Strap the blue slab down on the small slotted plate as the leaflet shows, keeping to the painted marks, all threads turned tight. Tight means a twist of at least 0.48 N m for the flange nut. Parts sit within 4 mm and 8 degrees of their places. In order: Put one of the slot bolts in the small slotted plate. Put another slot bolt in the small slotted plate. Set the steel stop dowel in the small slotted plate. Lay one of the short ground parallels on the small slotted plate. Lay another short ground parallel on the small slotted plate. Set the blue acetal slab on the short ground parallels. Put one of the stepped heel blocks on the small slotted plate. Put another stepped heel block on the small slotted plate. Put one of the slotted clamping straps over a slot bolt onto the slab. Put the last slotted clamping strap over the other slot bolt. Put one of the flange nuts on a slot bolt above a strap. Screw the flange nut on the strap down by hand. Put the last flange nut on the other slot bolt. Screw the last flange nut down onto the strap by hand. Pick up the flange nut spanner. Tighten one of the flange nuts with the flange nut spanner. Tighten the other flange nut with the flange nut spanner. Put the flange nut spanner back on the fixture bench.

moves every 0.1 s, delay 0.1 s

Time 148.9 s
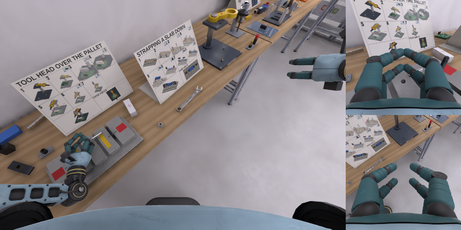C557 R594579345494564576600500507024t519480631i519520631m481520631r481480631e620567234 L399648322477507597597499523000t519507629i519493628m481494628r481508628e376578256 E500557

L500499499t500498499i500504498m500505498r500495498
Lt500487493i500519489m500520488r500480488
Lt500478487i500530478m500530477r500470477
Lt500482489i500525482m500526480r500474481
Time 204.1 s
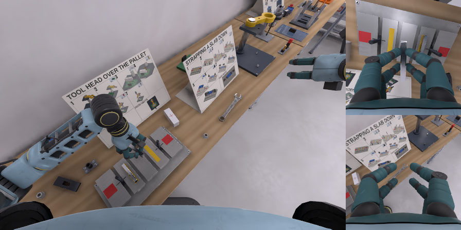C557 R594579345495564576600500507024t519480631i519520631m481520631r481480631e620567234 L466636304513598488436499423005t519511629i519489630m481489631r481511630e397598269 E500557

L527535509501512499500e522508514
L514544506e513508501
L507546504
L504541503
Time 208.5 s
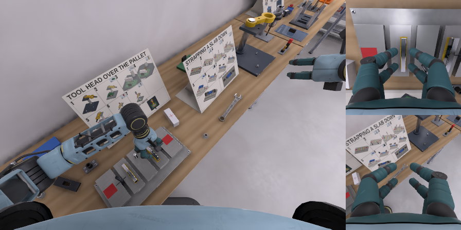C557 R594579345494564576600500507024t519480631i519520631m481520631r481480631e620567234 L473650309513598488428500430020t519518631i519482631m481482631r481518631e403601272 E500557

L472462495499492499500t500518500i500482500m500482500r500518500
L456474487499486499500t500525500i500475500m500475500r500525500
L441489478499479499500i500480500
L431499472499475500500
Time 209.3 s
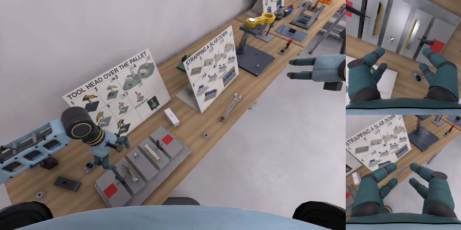C557 R594579345494564576600500507024t519480631i519520631m481520631r481480631e620568234 L437642298519598494465501406072t519545631i519456631m481456631r481544631e373575249 E500557

L426506476499473500500e482364504
L424505482499473499500e501380514
L421505490500471499500e510414507
L417505497500470500500e510446499
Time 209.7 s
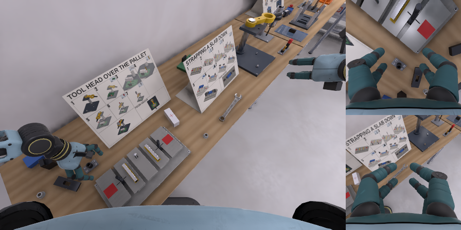C557 R594579346494564576600500507024t519480631i519520631m481520631r481480631e620567234 L414644291521598498495499400073t519545631i519456631m481456631r481544631e369536250 E500557

L417505503501470501500
L418506508500471501500
L420506514500471500500
L422507520500472500500
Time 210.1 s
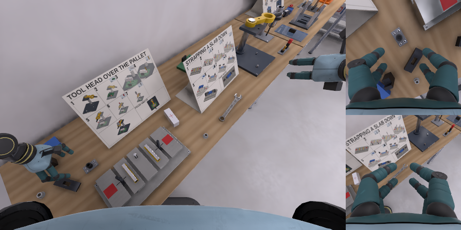C557 R594579345494564576600500507024t519480631i519520631m481520631r481480631e620567234 L387646294521598505528499404073t519545631i519456631m481456631r481544631e370530247 E500557

L424506524501472500500
L426507525501473500500
L427507525501473500500
L429508525500473500500
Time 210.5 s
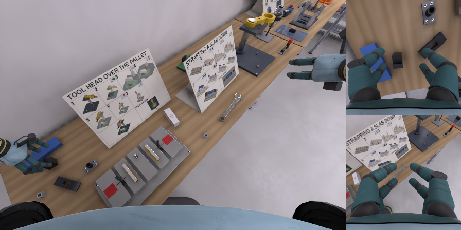C557 R594579345494564576600500507024t519480631i519520631m481520631r481480631e620567234 L362648303519597512556500417073t519545631i519456631m481456631r481544631e368539246 E500557

L436511524500476500500
L448515520500479500500
L467520514500486501500
L485522509500492501500
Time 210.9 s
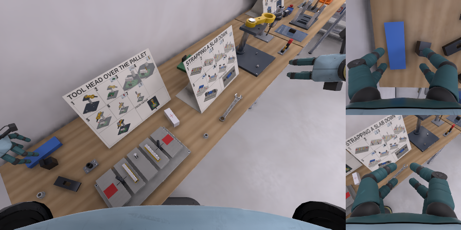C557 R594579345494564576600500507024t519480631i519520631m481520631r481480631e621567234 L344652311517597516574499433073t519545631i519456631m481456631r481544631e368556248 E500557

L497517504
hold
L502503500
hold
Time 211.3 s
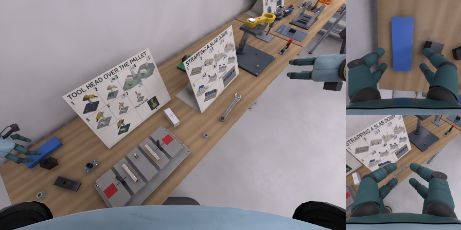C557 R594579345494564576600500507024t519480631i519520631m481520631r481480631e620567234 L343657312515597517576499435073t519545631i519456631m481456631r481544631e369561249 E500557

hold
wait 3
L502499499
hold
hold
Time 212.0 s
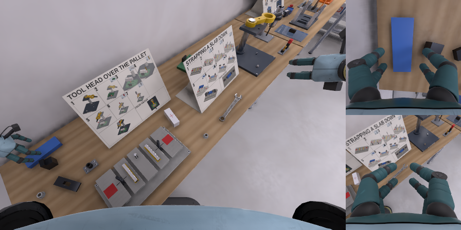C557 R594579345494564576600500507024t519480631i519520631m481520631r481480631e620567234 L343657312515597517576499435073t519545631i519456631m481456631r481544631e369561249 E500557

hold
L501504501
L501511503
L502519505501500500500
L503525507
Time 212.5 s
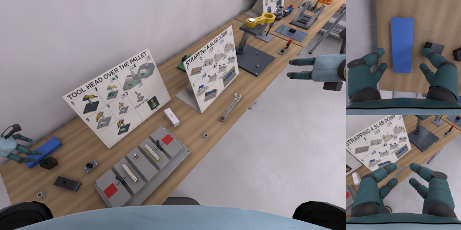C557 R594579345494564576600500507024t519480631i519520631m481520631r481480631e620567234 L343659313515597516576499435073t519545631i519456631m481456631r481544631e370564250 E500557

L504527506
L504525505
L504520503500500501500
L504516502
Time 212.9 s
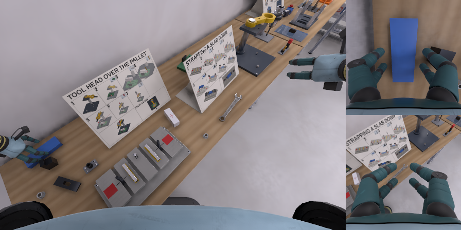C557 R594579345494564576600500507024t519480631i519520631m481520631r481480631e620567234 L344667315516597517576499435073t519545631i519456631m481456631r481544631e373573253 E500557

hold
L501504500
hold
Lt500495500i500505500m500505500r500495500
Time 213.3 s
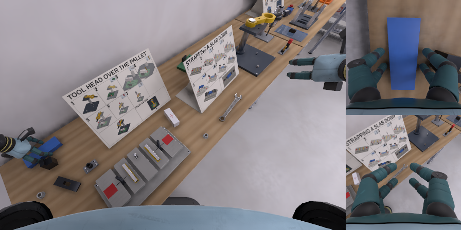C557 R594579345494564576600500507024t519480631i519520631m481520631r481480631e620567234 L345671315515597517576500435073t519545631i519456631m481456631r481544631e374575254 E500557

hold
Li500505500m500505500r500495500
Lt500495500i500505500m500505500r500495500
Lt500495500i500505500m500505500r500495500
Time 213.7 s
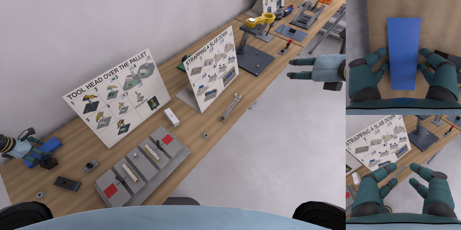C557 R594579345494564576600500507024t519480631i519520631m481520631r481480631e620567234 L345671315515597517576500435063t519540631i519460631m481460631r481540631e374575254 E500557

Lt500495500i500505500m500505500r500495500
Lt500495500i500505500m500505500r500495500
Lt500495500i500505500m500505500r500495500
Lt500499500i500501500m500501500r500499500
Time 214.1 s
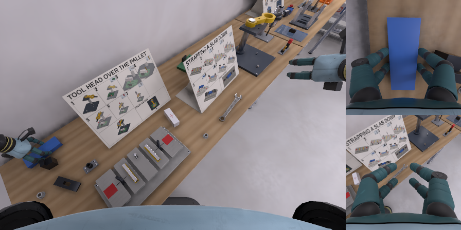C557 R594579345494564576600500507024t519480631i519520631m481520631r481480631e620567234 L345671315515597517576500435050t519533631i519467631m481467631r481533631e374574254 E500557

Lt500490498i500516497m500517497r500484497
Lt500479495i500532491m500532491r500469491
Lt500472491i500542484m500542484r500459484
hold
Li500540484
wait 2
L500492499
L500483499
L500469499
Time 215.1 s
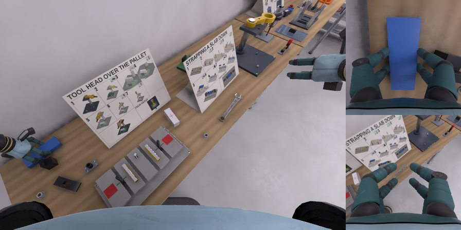C557 R594579345494564576600500507024t519480631i519520631m481520631r481480631e621567234 L345669315515597517576500435049t519532631i519467631m481467631r481532631e373573253 E500557

L502457499500501500500
L509451497500504500500
L520450496500508500500
L538455494500515499500
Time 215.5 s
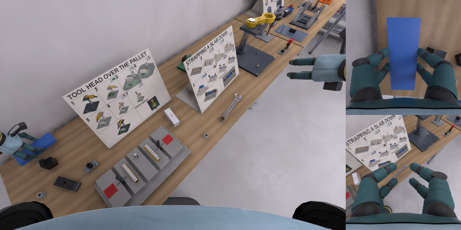C557 R594579345495564576600500507024t519480631i519520631m481520631r481480631e621567234 L347655315515597517574501432049t519532631i519467631m481467631r481532631e369560249 E500557

L555461493500522499500
L568467491500527499500
L574471489499530499500
L577475489499531499500
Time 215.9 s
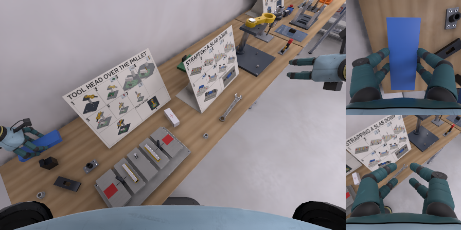C557 R594579345495564576600500507024t519480631i519520631m481520631r481480631e621567234 L366644313518598513553501415049t519532631i519467631m481467631r481532631e368543247 E500557

L578479489499532499500
L579484490500532499500
L580488489500532499500
L580493490500531499500
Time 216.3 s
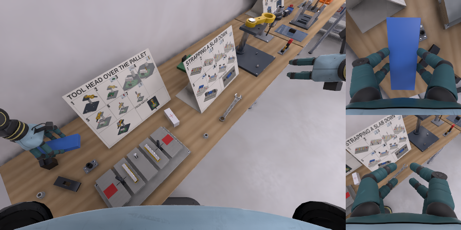C557 R594579345495564576600500507024t519480631i519520631m481520631r481480631e620567234 L391639309521598505521500402049t519532631i519467631m481467631r481532631e369538247 E500557

L581496490500531499500
L580498490500531499500
L580498490500531499500
L579498490500530499500
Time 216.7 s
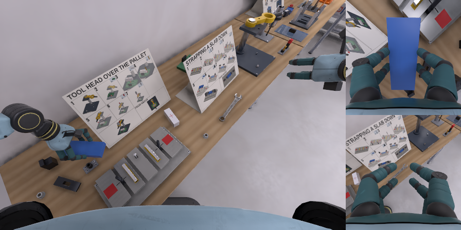C557 R594579345494564576600500507024t519480631i519520631m481520631r481480631e620567234 L417638305522598496486500401049t519532631i519467631m481467631r481532631e368552248 E500557

L579498491501530499500
L579498492501530499500
L578498492501530500500
L573497492501527500500
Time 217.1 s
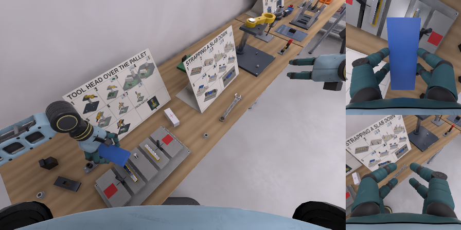C557 R594579345495564576600500507024t519480631i519520631m481520631r481480631e620567234 L442638302520597490453500411049t519532631i519467631m481467631r481532631e376579255 E500557

L564497492500524500500
L550498493500519499500
L536499495500514499500
L520499496
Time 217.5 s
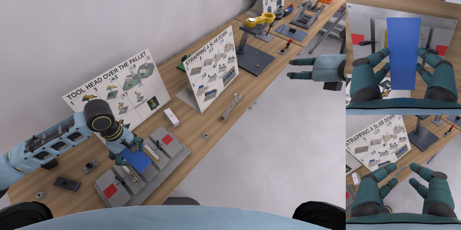C557 R594579345494564576600500507024t519480631i519520631m481520631r481480631e620567234 L460638300516598485434500425049t519532631i519467631m481467631r481532631e388592264 E500557

hold
L502499498
L500499499
hold
